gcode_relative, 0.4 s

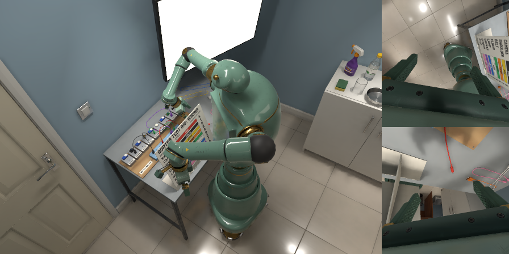R 206 -363 172, -55 12 -83, -20 -98 -1, 110. L 378 287 500, 0 0 -100, 0 -100 0, 110. Base. Camera 402 839 1487, -10 -63 -77, -96 27 -10

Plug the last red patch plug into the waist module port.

T1 G91 G1 X-6.7 Y-2.3 Z-0.5 A0.3 B0.2 C-0.1 S110.0
